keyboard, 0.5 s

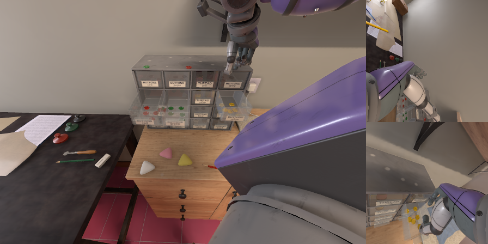R 165 150 410, 1 100 2, 67 -2 74, 17, tips 17 24 107, 17 69 108, 6 44 74, -10 40 66. L -243 -101 57, 45 -10 88, 82 -34 -46, 96, tips 15 12 123, 21 -106 124, 4 -106 125, -13 -107 122. Camera 497, 0 67 74, 100 0 0

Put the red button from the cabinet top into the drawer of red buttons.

R> a101 r5 w54 q1 l1
